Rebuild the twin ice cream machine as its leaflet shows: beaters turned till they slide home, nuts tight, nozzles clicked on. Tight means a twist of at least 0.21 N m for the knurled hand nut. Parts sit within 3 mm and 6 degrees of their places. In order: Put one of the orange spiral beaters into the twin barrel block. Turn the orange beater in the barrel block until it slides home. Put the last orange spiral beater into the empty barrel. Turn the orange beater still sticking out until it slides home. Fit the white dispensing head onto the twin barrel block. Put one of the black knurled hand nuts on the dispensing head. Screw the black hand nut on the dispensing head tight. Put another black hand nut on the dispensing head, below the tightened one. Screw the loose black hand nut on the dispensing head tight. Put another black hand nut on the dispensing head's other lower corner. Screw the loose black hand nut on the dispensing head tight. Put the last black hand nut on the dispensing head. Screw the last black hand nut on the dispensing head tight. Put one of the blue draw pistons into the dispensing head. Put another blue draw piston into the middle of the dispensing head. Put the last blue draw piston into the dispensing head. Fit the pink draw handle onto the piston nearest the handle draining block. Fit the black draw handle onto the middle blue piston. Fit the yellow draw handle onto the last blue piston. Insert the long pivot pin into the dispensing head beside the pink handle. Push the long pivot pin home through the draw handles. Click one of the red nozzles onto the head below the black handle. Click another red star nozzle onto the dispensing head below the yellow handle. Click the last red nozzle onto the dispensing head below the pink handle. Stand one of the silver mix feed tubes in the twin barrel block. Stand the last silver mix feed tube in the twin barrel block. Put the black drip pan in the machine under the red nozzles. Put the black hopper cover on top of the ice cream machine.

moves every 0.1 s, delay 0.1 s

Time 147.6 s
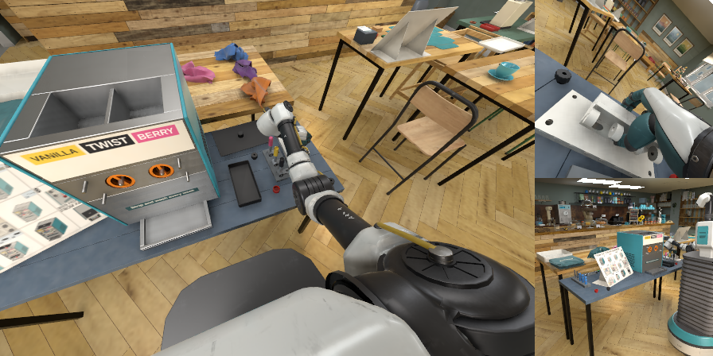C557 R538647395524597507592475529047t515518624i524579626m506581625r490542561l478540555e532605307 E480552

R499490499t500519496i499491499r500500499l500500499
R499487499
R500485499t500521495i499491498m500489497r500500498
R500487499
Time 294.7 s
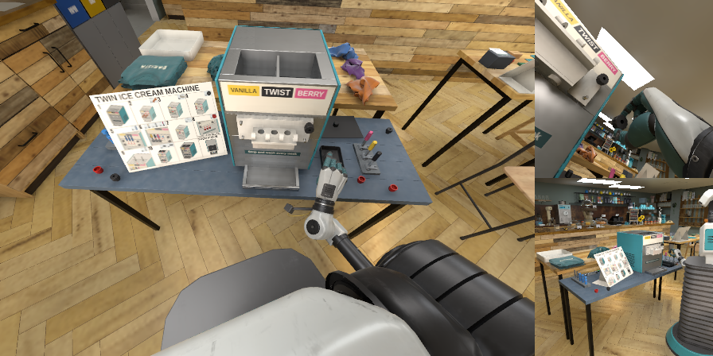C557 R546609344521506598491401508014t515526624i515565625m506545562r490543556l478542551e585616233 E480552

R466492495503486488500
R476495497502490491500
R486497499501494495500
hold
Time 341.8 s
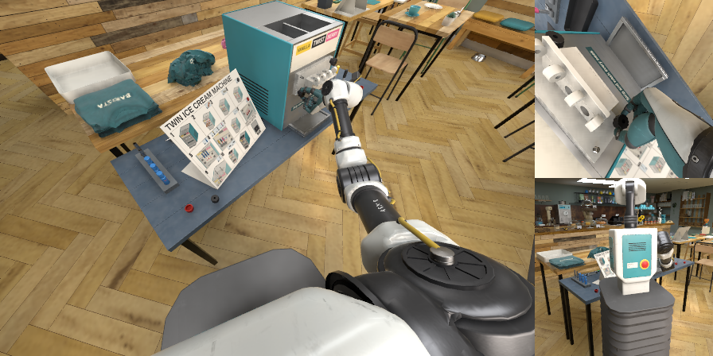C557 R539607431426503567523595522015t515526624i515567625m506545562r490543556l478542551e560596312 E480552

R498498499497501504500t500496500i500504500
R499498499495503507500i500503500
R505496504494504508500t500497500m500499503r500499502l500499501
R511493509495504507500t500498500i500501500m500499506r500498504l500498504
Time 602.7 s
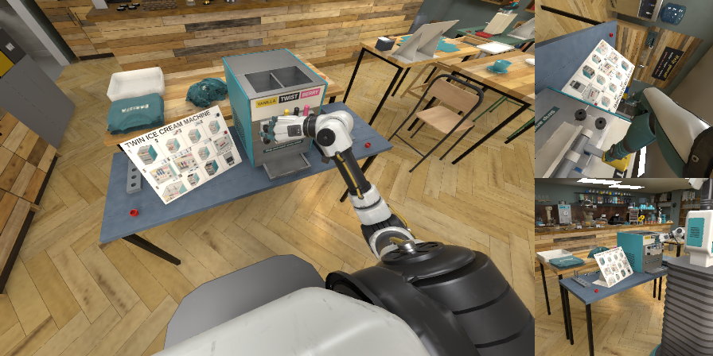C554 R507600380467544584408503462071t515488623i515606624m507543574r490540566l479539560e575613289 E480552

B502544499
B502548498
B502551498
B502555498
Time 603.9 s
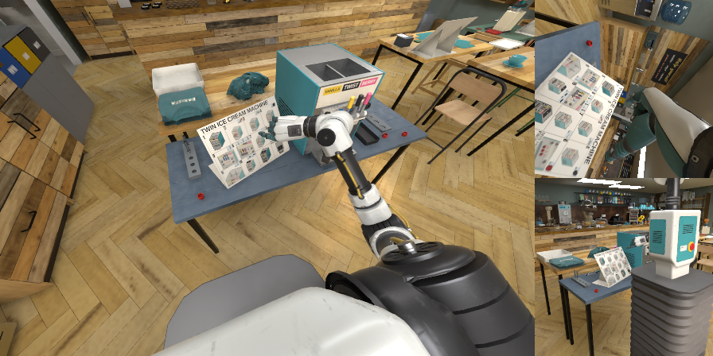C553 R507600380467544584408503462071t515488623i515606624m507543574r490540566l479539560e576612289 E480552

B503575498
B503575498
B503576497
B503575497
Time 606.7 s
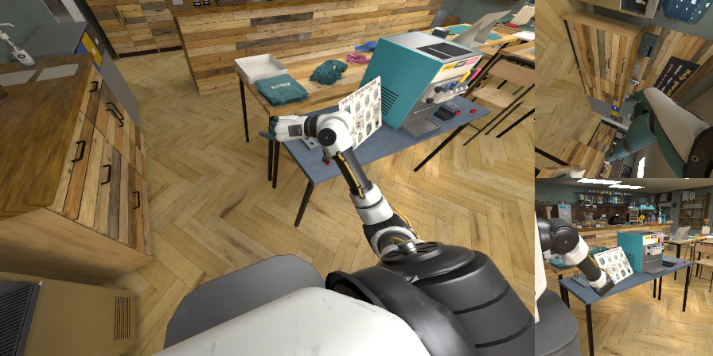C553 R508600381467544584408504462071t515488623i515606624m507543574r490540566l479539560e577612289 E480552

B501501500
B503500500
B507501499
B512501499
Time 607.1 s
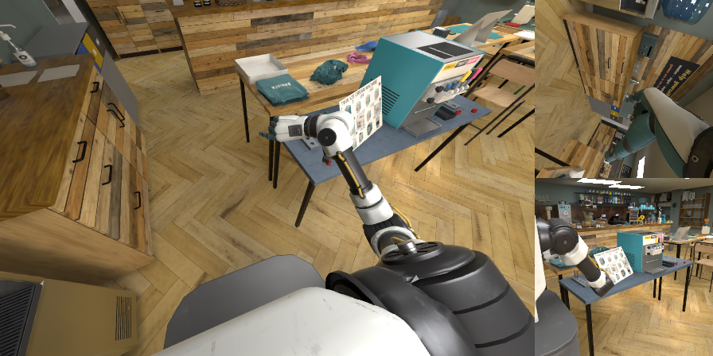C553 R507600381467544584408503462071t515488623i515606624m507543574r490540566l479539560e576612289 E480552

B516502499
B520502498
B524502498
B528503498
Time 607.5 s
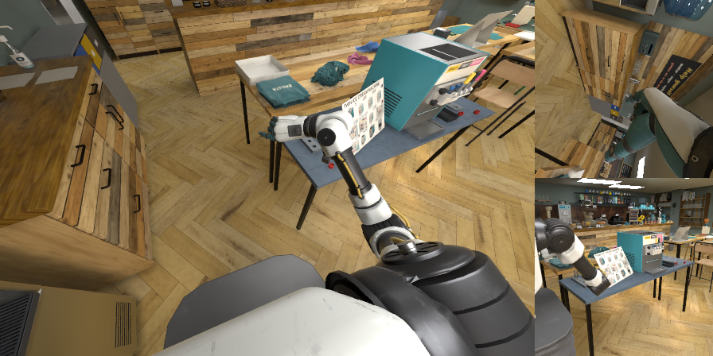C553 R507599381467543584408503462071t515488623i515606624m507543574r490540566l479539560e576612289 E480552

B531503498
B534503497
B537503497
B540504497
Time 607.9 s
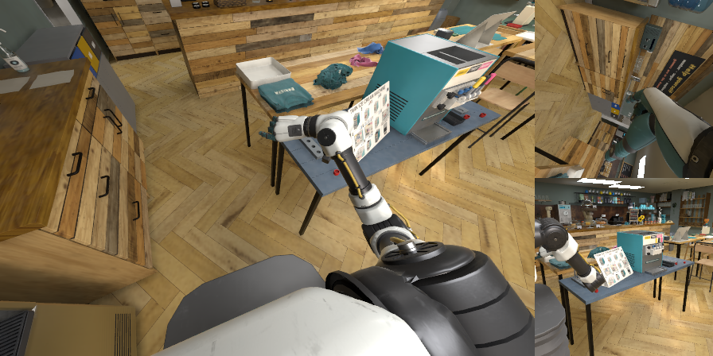C553 R507599381467544584408503462071t515488623i515606624m507543574r490540566l479539560e576612289 E480552

B543504496
B546505496
B548505496
B549505496
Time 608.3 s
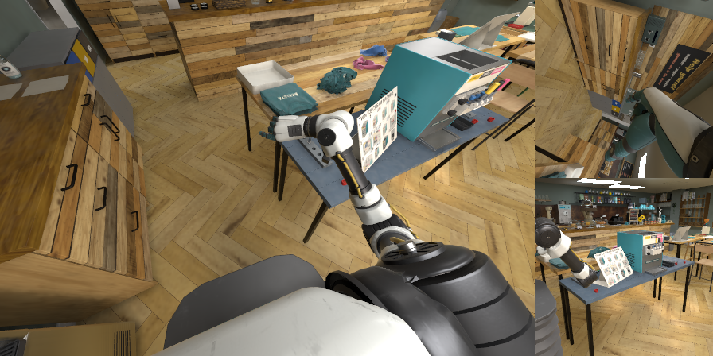C553 R507600381467544584408503462071t515488623i515606624m507543574r490540566l479539560e576612289 E480552

B552505496
B553505496
B554505496
B554505496
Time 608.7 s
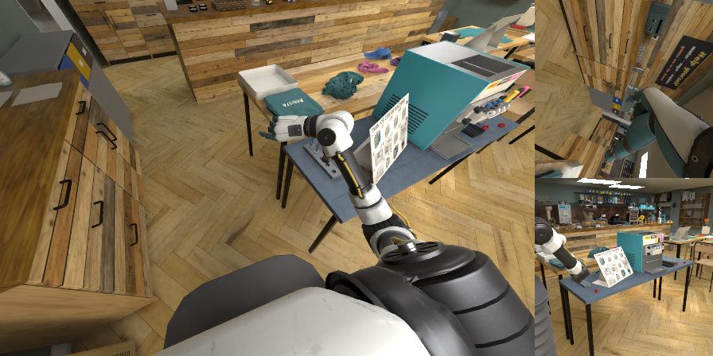C553 R507600381467544584408503462071t515488623i515606624m507543574r490540566l479539560e576612289 E480552

B554505495
B554505495
B554505496
B554505496
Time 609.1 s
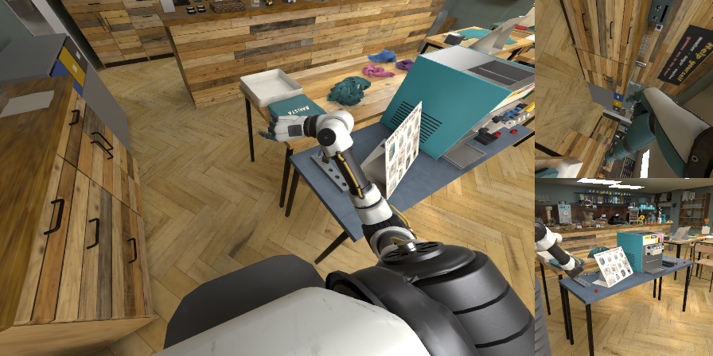C553 R507600381467544584408503462071t515488623i515606624m507543574r490540566l479539560e576612289 E480552

B552505496
B551505496
B549505496
B548504496
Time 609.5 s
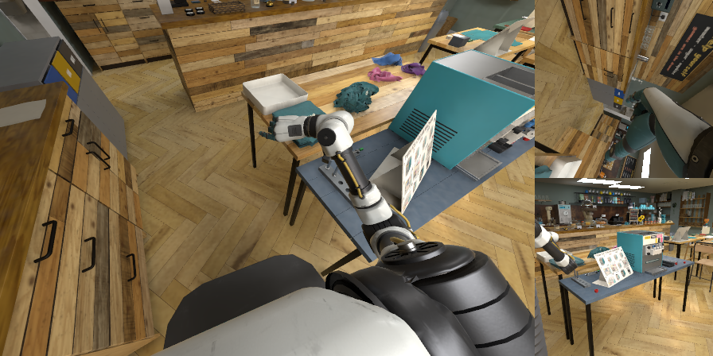C554 R507600380467544584408503462071t515488623i515606624m507543574r490540566l479539560e576612289 E480552

B546504496
B544504496
B541504497
B538504497
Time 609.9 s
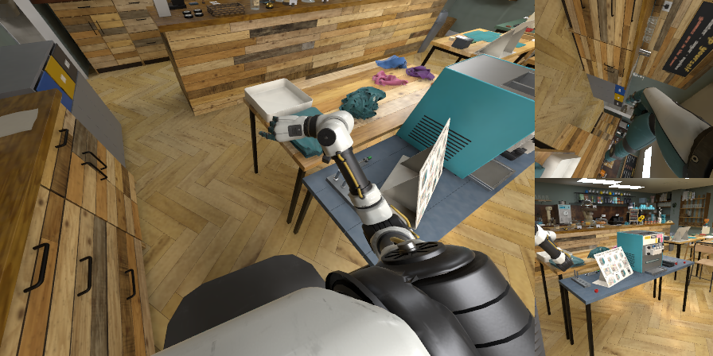C554 R507600380467544584408503462071t515488623i515606624m507543574r490540566l479539560e577612288 E480552

B535504497
B531503497
B528502498
B525502498
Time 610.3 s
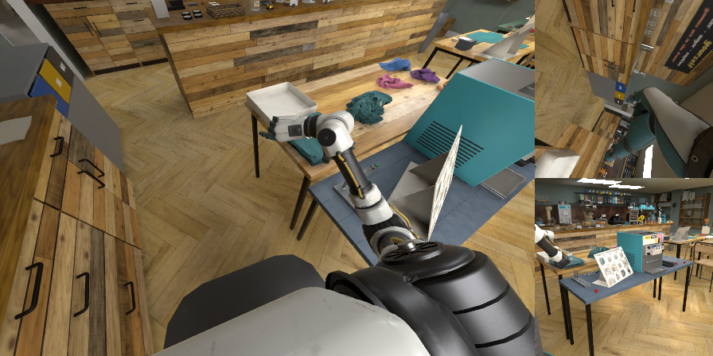C554 R508600380467544584408504462071t515488623i515606624m507543574r490540566l479539560e577612288 E480552

B521502498
B517502499
B512501499
B509501499
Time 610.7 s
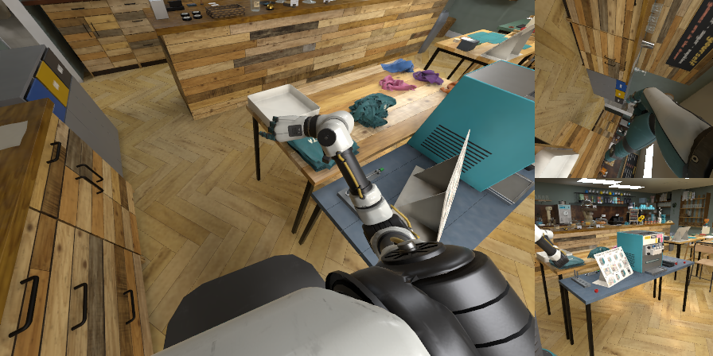C554 R507600380467544584408504462071t515488623i515606624m507543574r490540566l479539560e577612288 E480552

hold
hold
hold
hold
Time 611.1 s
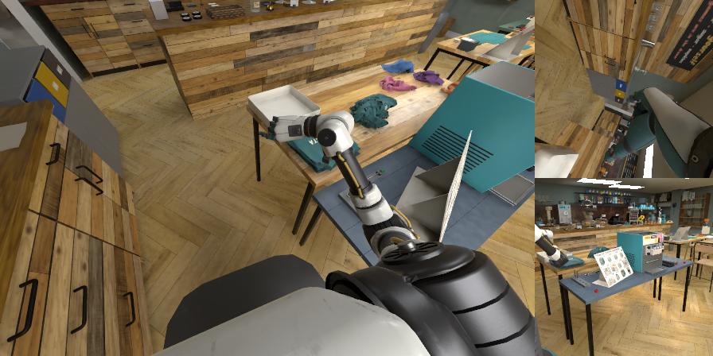C553 R507599380467544584408503462071t515488623i515606624m507543574r490540566l479539560e577612289 E480552

hold
hold
hold
hold
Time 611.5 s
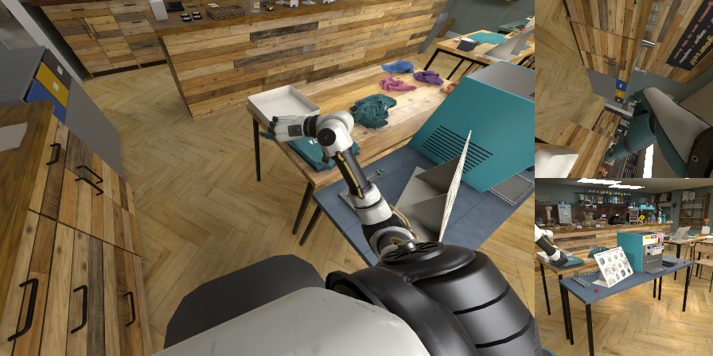C553 R507600381467544584408503462071t515488623i515606624m507543574r490540566l479539560e576612289 E480552

hold
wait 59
B503499497
B511496488
B521492476
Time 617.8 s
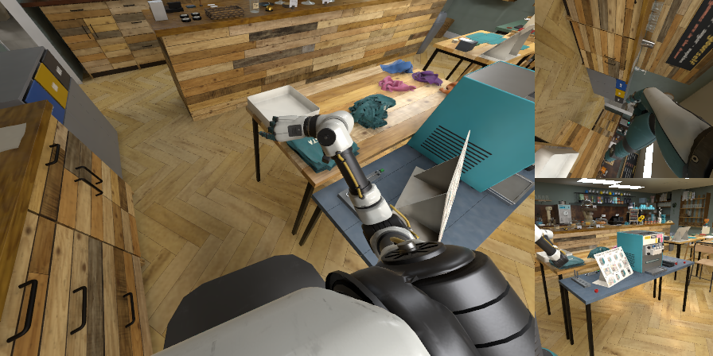C553 R507599381467543584408504462071t515488623i515606624m507543574r490540566l479539560e576612290 E480552

B531488465
B538486458
B541484455
B540484455
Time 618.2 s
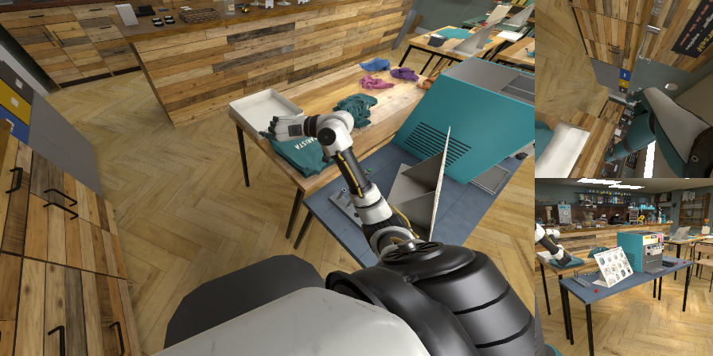C554 R508600381467544584408503462071t515488623i515606624m507543574r490540566l479539560e577612289 E480552

B536486458
B528489467
B519493479
hold
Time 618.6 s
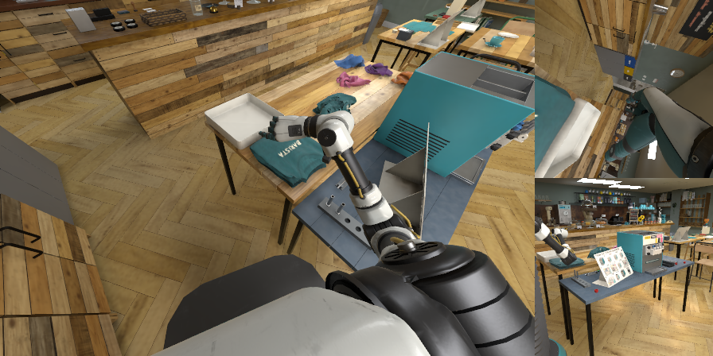C554 R507600380467544584408503462071t515488623i515606624m507543574r490540566l479539560e577612287 E480552

hold
hold
hold
hold
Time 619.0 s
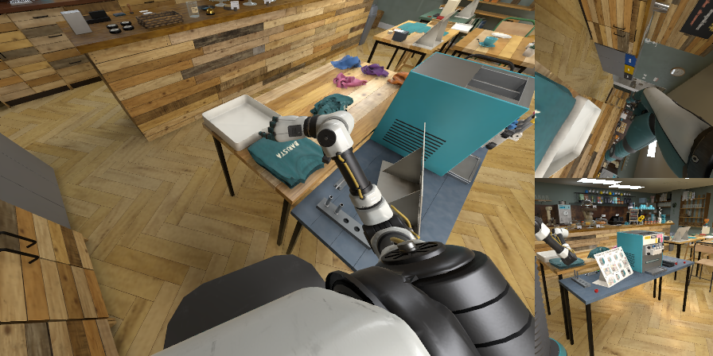C553 R507599381467543584408504462071t515488623i515606624m507543574r490540566l479539560e576612290 E480552

hold
hold
hold
hold
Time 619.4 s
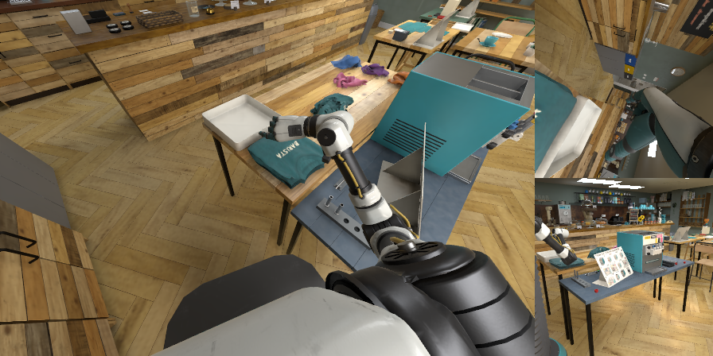C554 R507600381467544584408503462071t515488623i515606624m507543574r490540566l479539560e576612289 E480552

hold
hold
hold
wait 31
R511504500494502498500t500515501i500483500
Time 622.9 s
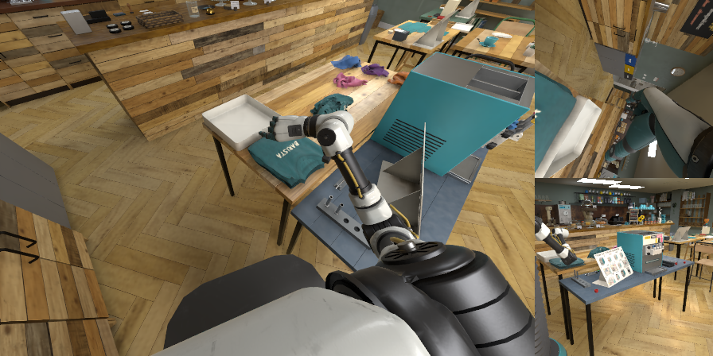C553 R507600381467544584408503462071t515488623i515606624m507543574r490540566l479539560e576612289 E480552

R524511502488505497500t500516500i500482498
R540519503481508496500t500514497i500484493
R552524503475511495500t500510492i501487484
R559526501472513494500t500512484i501489486
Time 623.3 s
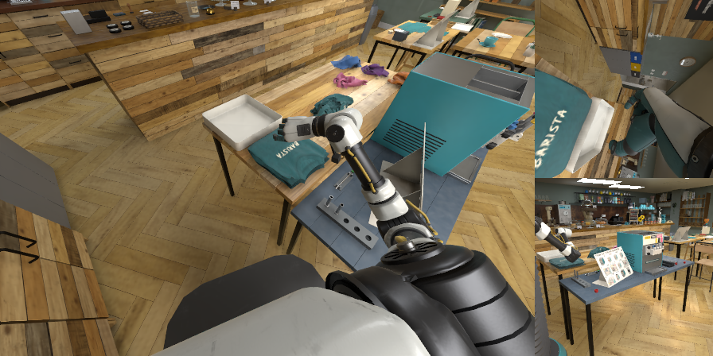C553 R522608382478564574404500471041t516507621i515582616m507543574r490540566l479539560e588603289 E480552

R561525499472514495500t500510486i501490492
R560524497474515496500t500511490i501491498
R561524496475516496500t501510497i501489500
R561524494476517497500t502512499i501495500
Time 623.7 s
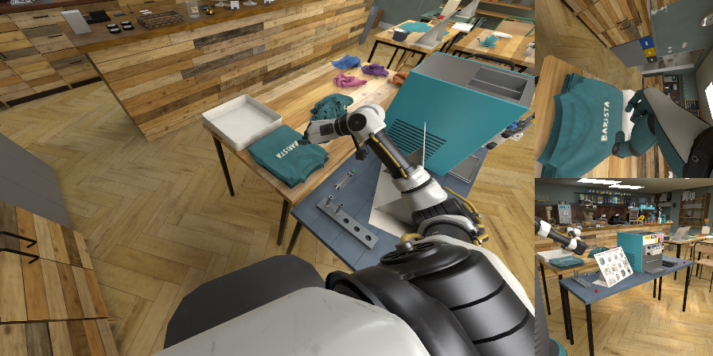C553 R547619380495588548400499491020t516521607i517569608m507543574r490540566l479539560e600590289 E480552

R561523493478517498500t501507500i500498500
R562524492479519499500t499498499i500498499r500500499l500500499
R560526491480520500500t499498500i500497500r499500500l501500500
R557530492482522501500t500501500i500498500r500500501l501500500
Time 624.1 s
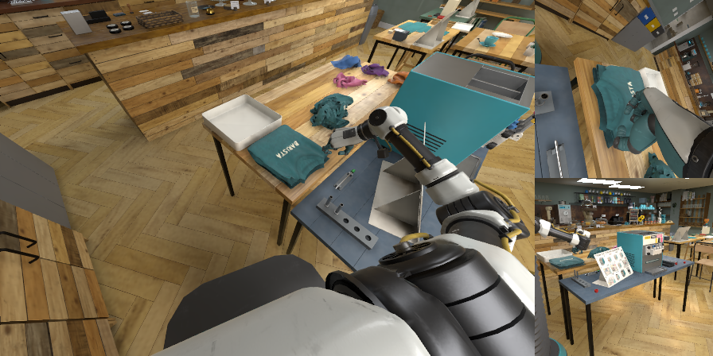C553 R572630376504598519401501517014t516525606i517565608m507543574r490540566l479539559e606582287 E480552

R553535494485524502500r500500501
R544542499489527502500t501503500
R533548504493528503500t501502499i501497499m500500499r500500499l500500499
R521548509497527503500t500502500i500499500m499500500l499500500
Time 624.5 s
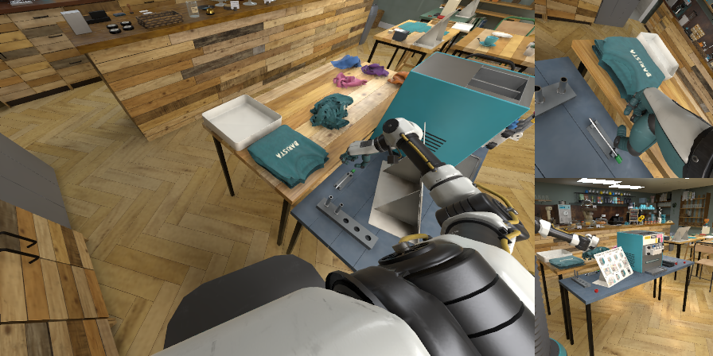C553 R591647375503600501414503550010t517529606i518564608m507543574r490540566l479539559e603586287 E480552

R513544511500524503500t500502499i500498499
R506533509501519502500t500501500i500501500m500500501l500500501
R502521506501513501500i500501500
R500509503l501500500
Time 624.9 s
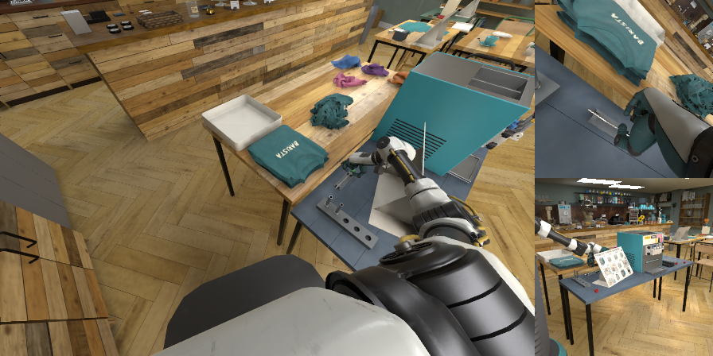C554 R595662379499600499431500572008t517530606i518563607m506543574r490540566l478539560e597595287 E480552

R499502501501502499500
hold
hold
Rr500500501
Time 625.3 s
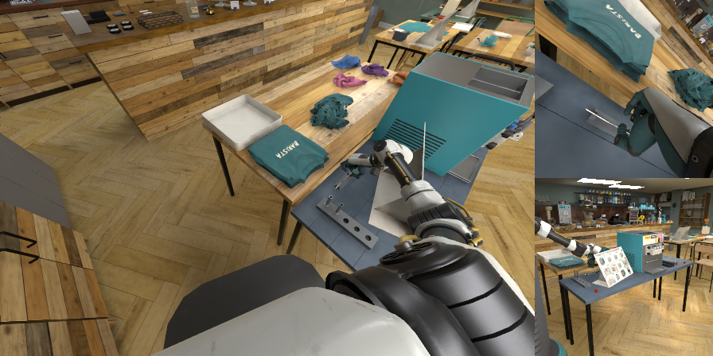C554 R595663379500600500432500573008t517530606i518564607m506543574r490540566l479539560e597595287 E480552

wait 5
R499503500
R499509501500499500500
R498516502
R497519503500499500500
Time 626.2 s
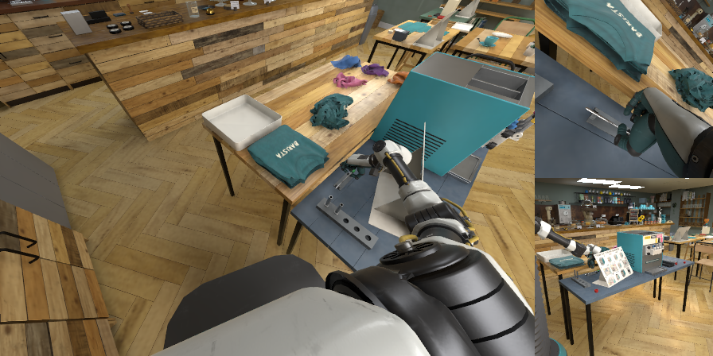C553 R595666380500600500431500573008t517530606i518564607m506543574r490540566l479539560e593597290 E480552

R496519502500499500500
R497517501
R499514500
R499512499
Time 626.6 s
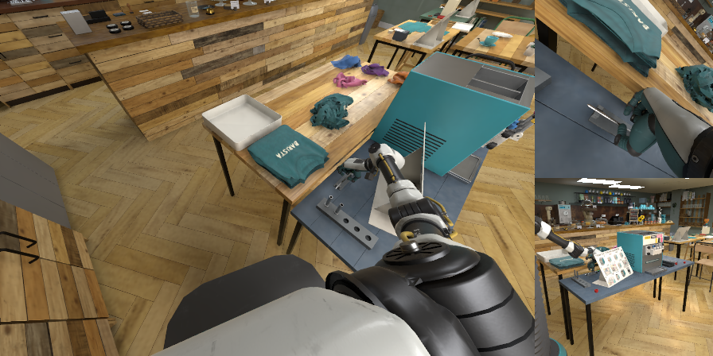C554 R594674381499600500430500572008t517530606i518564607m506543574r490540566l479539560e587600295 E480552

R499508499
R499506498
hold
hold
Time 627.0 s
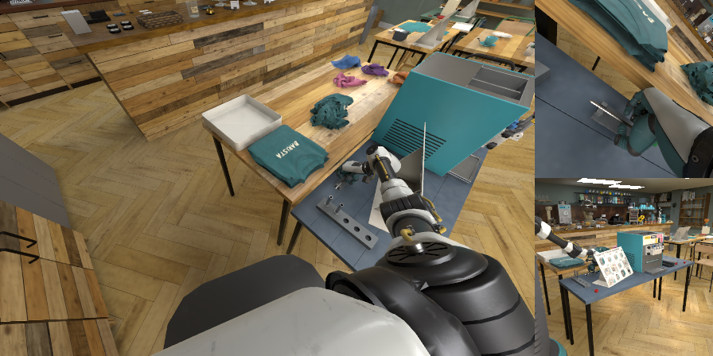C554 R595678381500600500431500572008t517530606i518564607m506543574r490540566l479539560e584600297 E480552

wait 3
R499497498
hold
hold
R499497498t500505500i500495500
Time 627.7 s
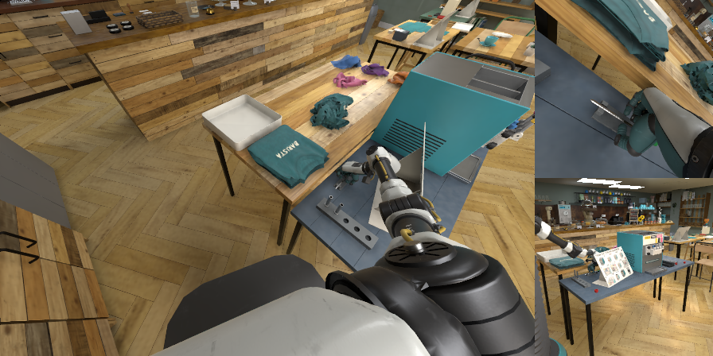C554 R595678381500600500431500572008t517530606i518564607m506543574r490540566l479539560e584600297 E480552

hold
hold
Ri501495500
hold
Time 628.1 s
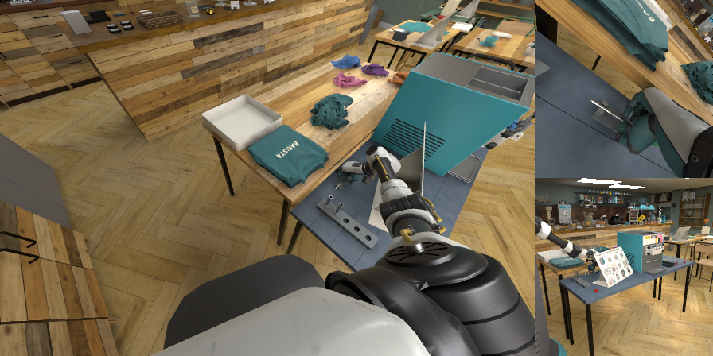C554 R595678381500600500431500572001t518535606i518558608m506543574r490540566l479539560e584600297 E480552

Rt500501500i501495500
Rt500502500i500495500
Rt500503500i500495500
Rt500503500i500499500
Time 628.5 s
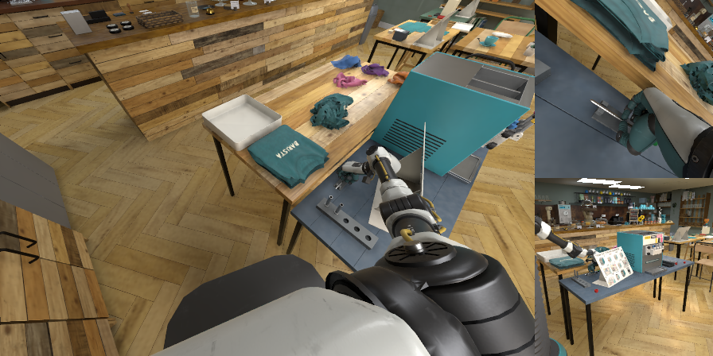C554 R595678381500600500431500572000t517537606i519553608m506543574r490540566l479539560e584600297 E480552

Rt501502498i501497497m500500499r500500499
Rt501502498i501496497m500500498r500500497l500500498
Rt500504498i501494497m500500497
Rt500505498m500500497r500500497l500500497
